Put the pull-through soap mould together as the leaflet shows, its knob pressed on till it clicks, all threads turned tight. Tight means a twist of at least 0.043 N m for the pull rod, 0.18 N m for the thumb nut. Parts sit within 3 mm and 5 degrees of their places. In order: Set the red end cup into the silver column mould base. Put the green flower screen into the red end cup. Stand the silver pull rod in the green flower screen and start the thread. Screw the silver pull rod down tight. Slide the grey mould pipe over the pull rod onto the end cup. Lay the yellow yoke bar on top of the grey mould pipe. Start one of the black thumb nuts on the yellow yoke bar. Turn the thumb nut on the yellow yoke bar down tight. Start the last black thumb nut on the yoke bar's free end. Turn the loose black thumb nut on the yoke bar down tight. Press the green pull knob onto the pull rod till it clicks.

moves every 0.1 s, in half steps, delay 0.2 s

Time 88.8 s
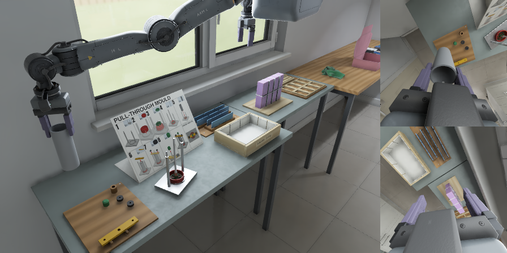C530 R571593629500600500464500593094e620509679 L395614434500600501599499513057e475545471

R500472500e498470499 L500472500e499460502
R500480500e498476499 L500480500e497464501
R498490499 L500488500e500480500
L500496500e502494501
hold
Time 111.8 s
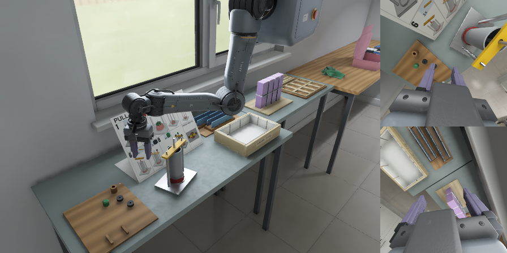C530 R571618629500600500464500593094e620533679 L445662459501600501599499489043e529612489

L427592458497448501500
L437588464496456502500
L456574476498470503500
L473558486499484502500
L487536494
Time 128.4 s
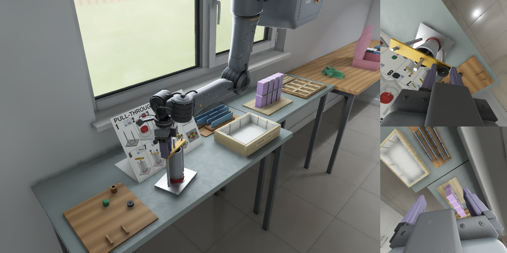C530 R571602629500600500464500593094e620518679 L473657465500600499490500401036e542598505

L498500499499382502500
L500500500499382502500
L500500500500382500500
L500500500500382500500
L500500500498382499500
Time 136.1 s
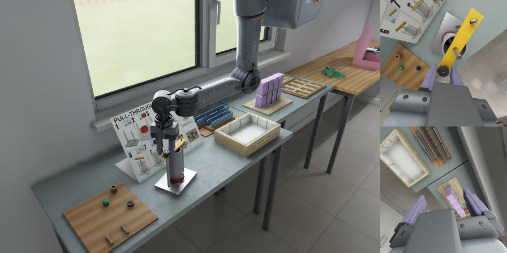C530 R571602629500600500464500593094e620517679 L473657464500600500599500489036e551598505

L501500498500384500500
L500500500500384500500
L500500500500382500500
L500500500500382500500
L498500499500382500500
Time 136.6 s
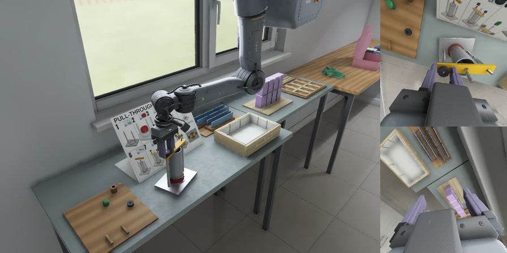C530 R571602629500600500464500593094e620517679 L473657465500600500553500585036e555598504

L498500499500382500500
L500500500500382500500
L502500501500384500500
L500500500500384500500
L500500500500382500500
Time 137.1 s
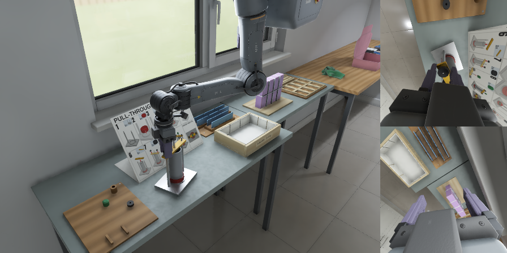C530 R571602629500600500464500593094e620517679 L473657465500600500446500584036e555598500

L500500500500382500500e479502473
L500500500501382498500
L500500500500382500500
L501500498500382500500
L500500500500382500500e490500489
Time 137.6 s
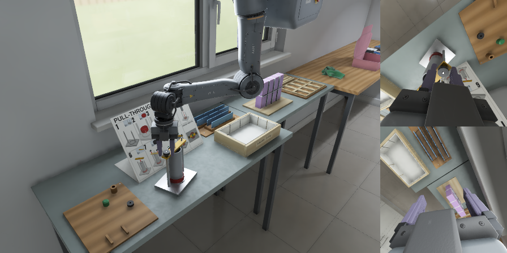C530 R571602629500600500464500593094e620518679 L473657465500600500401500489036e551598494

L498498499500382500500e499500497
L502500501500390500480e503500499
L502500501500432500500
hold
L500500500500496500500
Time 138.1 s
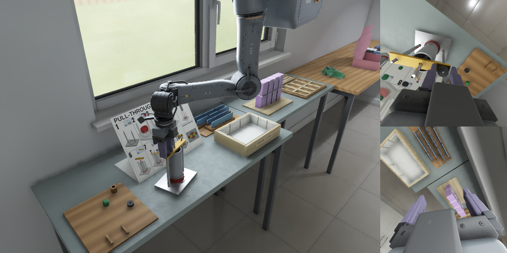C530 R571602629500600500464500593094e620517679 L473657465500600500465500407036e549598492

hold
hold
L500500500500510500500
L500502500500550500500
L500502500500594500500
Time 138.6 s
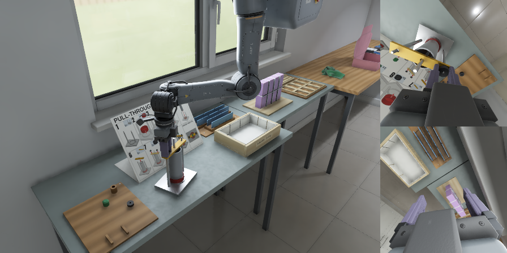C530 R571602629500600500464500593094e620517679 L473657465500600500475500403025e549598492

L500502500500616500500
L500500500500618500500
L500502500500618500500
L498502499500620500500
L498502499500618500500
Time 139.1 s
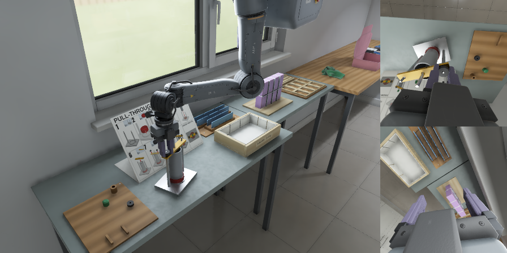C530 R571602629500600500464500593094e620518679 L473657465500600500412500452025e552598496

L498502499500618500500
L498502499500618500500
L498502499500618500500
L498502499500618500500
L498502499500618500500
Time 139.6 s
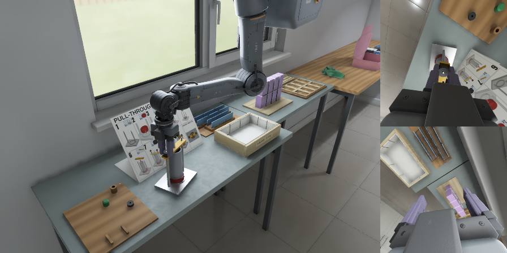C530 R571602629500600500464500593094e620518679 L473657465500600500418500558025e555598501

L498502499500618500500
L498502499500620500500
L498502499500620500500
L498502499500618500500
L498502499500618500500
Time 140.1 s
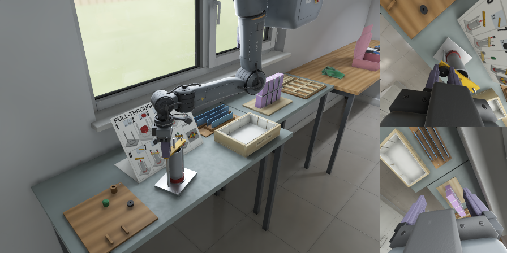C530 R571602629500600500464500593094e620518679 L473657465500600500516500599025e555598503

L498502499500618500500
L498502499500618500500
L498502499500618500500
L500502500500618500500
L500502500500618500500
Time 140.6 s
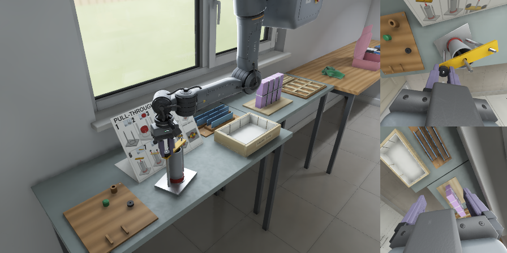C530 R571602629500600500464500593094e620517679 L473657465500600500598500518025e550598505

L500502500500618500500
L500502500500618500500
L500502500500618500500e482500496
L500502500500618500500e489500495
L500502500500618500500e491500495
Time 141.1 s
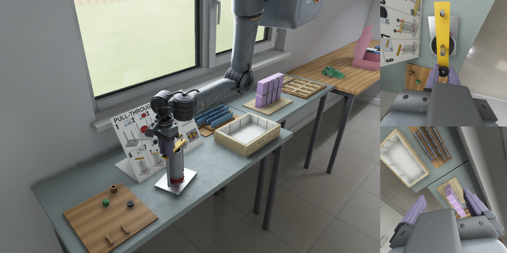C530 R571602629500600500464500593094e620517679 L473657465500600500568500427025e544598505

L500502500500610500511e493500496
L500502500500570500500
L500502500500528500500
hold
hold
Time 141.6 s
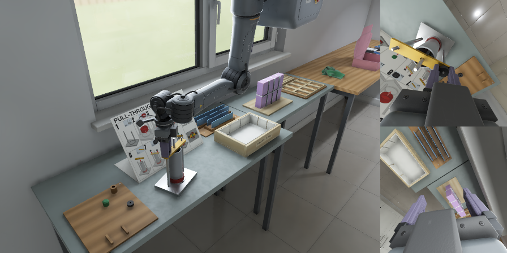C530 R571602629500600500464500593094e620517679 L473657465500600500478500402025e541598504

L499498497
hold
hold
hold
L500500500500452500500
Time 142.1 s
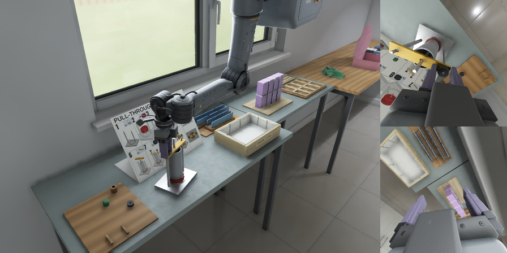C530 R571602629500600500464500593094e620517679 L473657465500600500475500403036e541598504

L500500500500406500500
L500502500498390499500
L500500500500390500500
L500500500499390502500
L499500502499388502500
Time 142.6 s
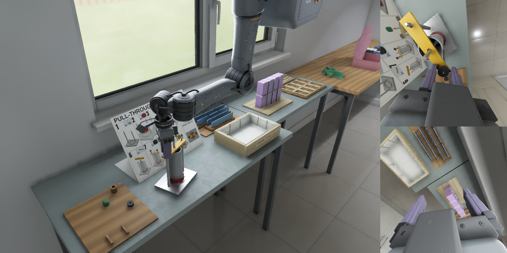C530 R571602629500600500464500593094e620517679 L473658465501600500540500409036e545598504

L501500498500390500500
L501498498500390500500
L500500500500390500500
L500502500500390500500
L500500500500390500500
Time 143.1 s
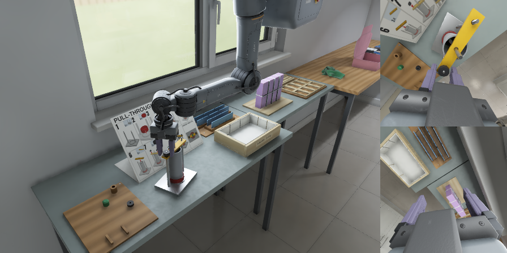C530 R571602629500600500464500593094e620517679 L473657464500600500600500490036e551598505

L500500500500388500500
L500500500498388499500
L500500500498390499500
L500500500500390500500
L500500500500390500500
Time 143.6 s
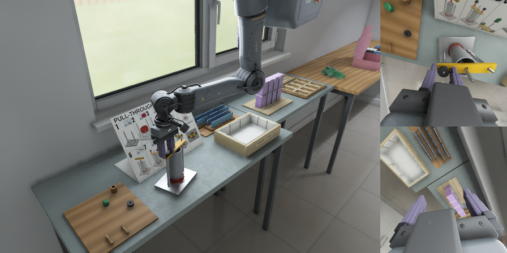C530 R571602629500600500464500593094e620517679 L473657465500600500549500587036e555598503

L500500500500390500500
L501500498500390500500
L500500500500388500500
L500500500500388500500
L500500500500390500500
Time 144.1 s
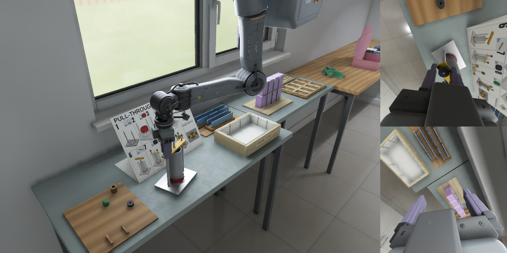C530 R571602629500600500464500593094e620517679 L473657465500600500458500591036e555598501

L500500500500390500500
L500500500498388499500
L500500500498390499500e482502472
L500500500500390500500
L497498501500396500481
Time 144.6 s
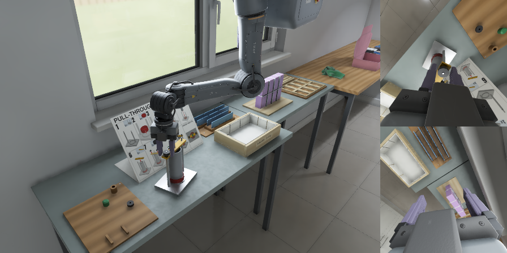C530 R571602629500600500464500593094e620517679 L473658464500600499400500497036e552598495

L500500500500436500500
L501500498500478500500
hold
hold
hold
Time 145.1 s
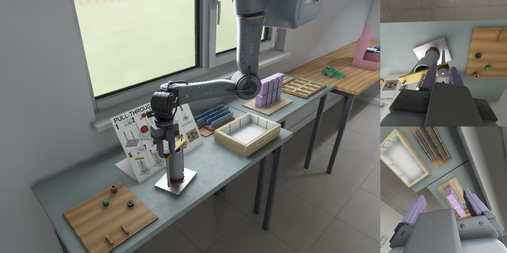C530 R571602629500600500464500593094e620517679 L473657465500600500414500449035e549598493

hold
hold
L498500499500508500491
L498500499500546500500
L498500499500588500500
L498500499500606500500
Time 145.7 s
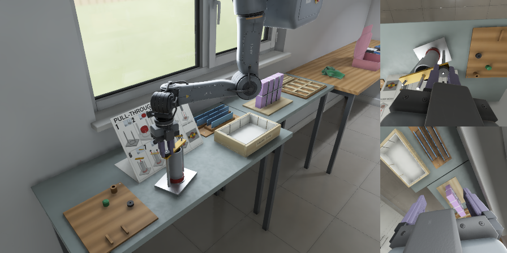C530 R571602629500600500464500593094e620517679 L473657465500600500413500451025e549598492

L500500500500610500500
L500500500500610500500
L500500500500610500500
L500500500500608500500
L500500500500608500500
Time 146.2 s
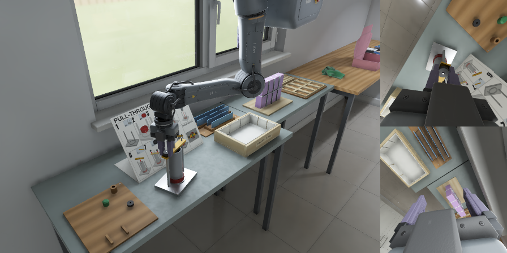C530 R571602629500600500464500593094e620517679 L473657465500600500409501542025e553598497

L500500500500610500500
L501500498500610500500
L501500498501608498500
L501500498501608498500
L501500498501610498500
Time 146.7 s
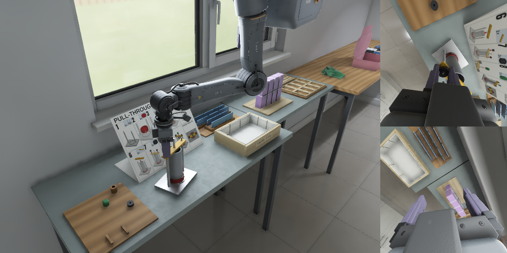C530 R571602629500600500464500593094e620517679 L473657465500600499491501600025e556598501

L501500498501610498500
L501500498501608498500
L501500498501608498500
L500500496500608500500
L500500496498610499500
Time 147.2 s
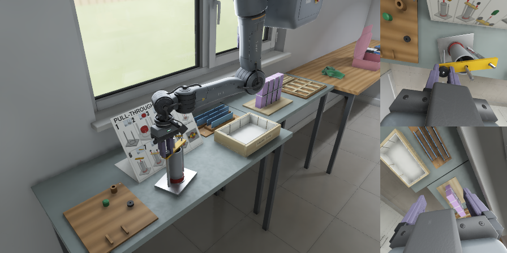C530 R571602629500600500464500593094e620517679 L473658465500600500581500558025e554598504

L499500497498610499500
L499500497498608499500
L499500497498608499500
L499500497498610499500
L499500497498610499500
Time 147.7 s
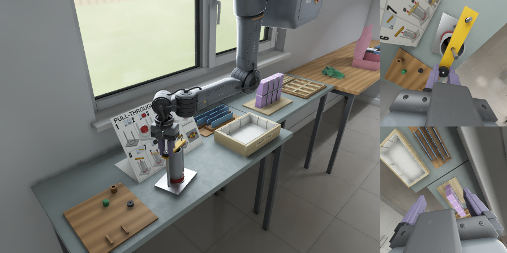C530 R571602629500600500464500593094e620517679 L473658465500600500587500451025e549598505

L498500496498610499500
L498500496498612499500e479500492
L499500497500606500515
L501500498500570500500
L501500498498530499500
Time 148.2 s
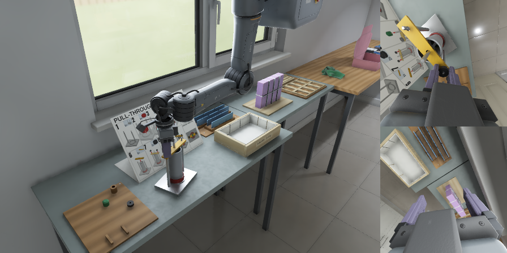C530 R571602629500600500464500593094e620518679 L473658465500600500514500401026e544598504

hold
hold
hold
hold
L498476499502494501500
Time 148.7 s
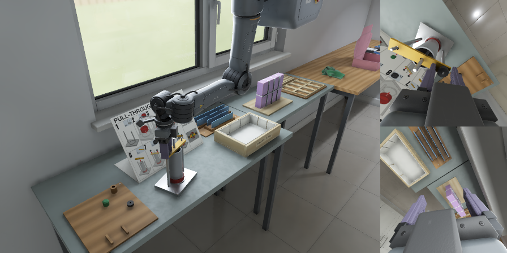C530 R571602629500600500464500593094e620517679 L473658465500600499482499402040e542598503

L497456498502486501500
L484462495500474500500
L472480481498460499500
L445506459500436500500
L420532447500412500503
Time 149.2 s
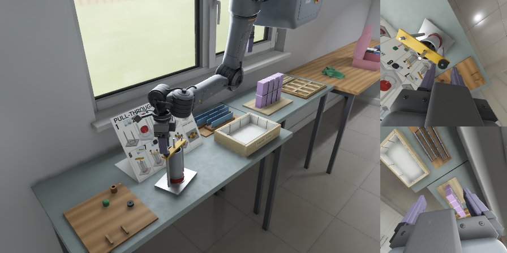C530 R571602629500600500464500593094e620517679 L471651463500600500496500400040e536597511

L409546438500396500500
L406552438500390500500
L409554442499394502500
L418554446499406502500
L443552458499434502500
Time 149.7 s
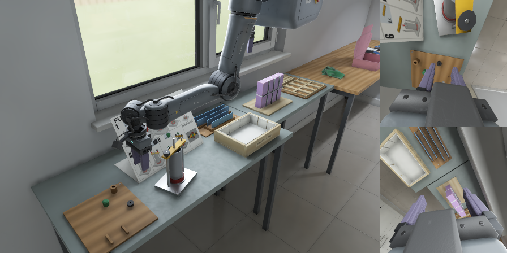C530 R571602629500600500464500593094e620517679 L449661449501600500575499434043e528596486

L465546476499464502500
L485532491499486502500
L497516498
L500506500499500502500
hold
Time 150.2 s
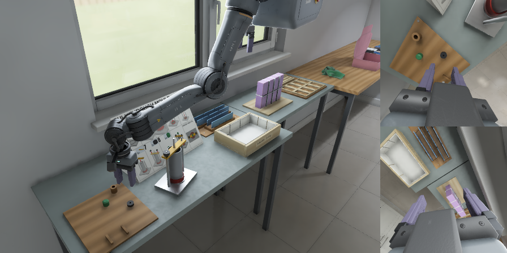C530 R571602629500600500464500593094e620517679 L437672441501600500596500471043e515589474

hold
hold
hold
R500504500 L500506500e500506507
R500518500e500518500 L500518500e500520507
R500534500e500534500 L501534503e501534503
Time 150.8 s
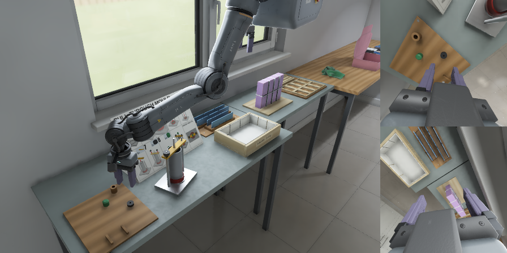C530 R571602629500600500464500593094e620517679 L437673441500600500596500471043e515589474

R501546498e500544500 L500546500e499540497
R500552500e500548500 L500552500e498540496
R500548500e500546500 L500548500e498540499
R500542500e500542500 L500542500e500540500
R500534500e500538500 L500534500e502542501
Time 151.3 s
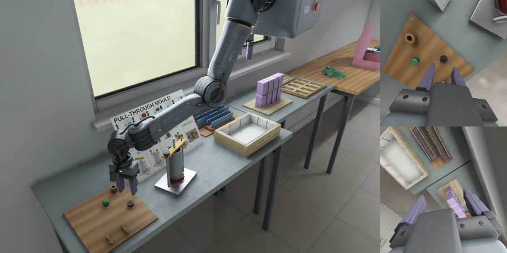C530 R571614629500600500464500593094e620527679 L437684441500600500596500471043e515597474

R500522500e500528500 L500522500e505540503
hold
L500500500
hold
hold
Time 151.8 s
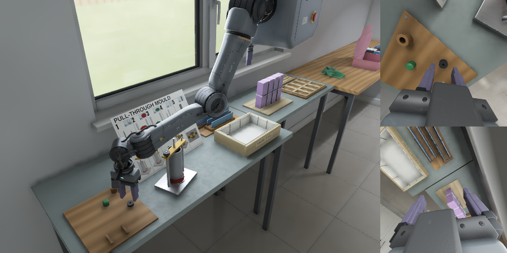C530 R571620629500600500464500593094e620535679 L438690441500600500596500471043e515607475

hold
L500520500
L499538502
L499542502
L500536500500500500474
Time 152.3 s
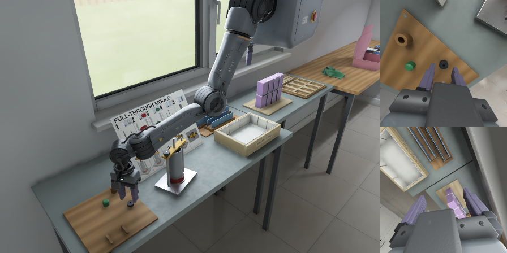C530 R571620629500600500464500593094e620535679 L437693441500600500596500471043e515606474

L500524500
L500514500
hold
hold
hold
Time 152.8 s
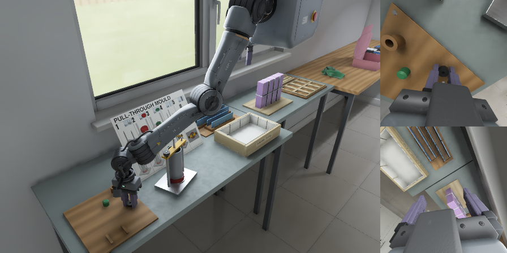C530 R571620629500600500464500593094e620535679 L437700441500600500596500471026e511604472

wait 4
L502502501
hold
hold
R500494500 L502498501
R500482500e500482500 L502484501e499482502
R500466500e500466500 L500466500e496462502
R499458502e500456500 L496456500e496452500
R500464500e500460500 L498462499e497458498
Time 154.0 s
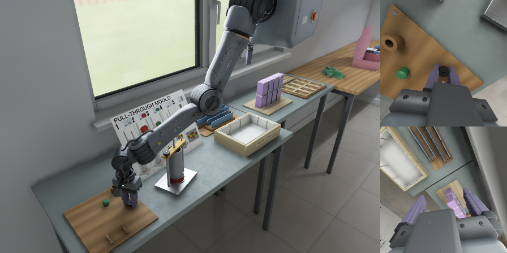C530 R571618629500600500464500593094e620533679 L438699441500600500596500471025e511603473

R500474500e500474500 L500474500e498472499
hold
hold
hold
hold
